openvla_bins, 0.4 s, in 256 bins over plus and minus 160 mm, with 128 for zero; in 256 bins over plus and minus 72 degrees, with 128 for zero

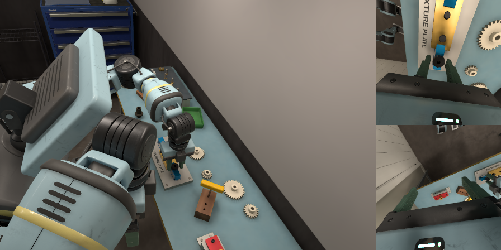R -113 175 487, -11 73 67, -19 -68 71, 110. L -48 154 895, -12 73 67, 93 -14 33, 37. Base. Camera 777, 11 -73 -67

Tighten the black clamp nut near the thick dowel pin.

128 128 128 128 128 128 255 128 128 128 128 128 128 51 128 128 128
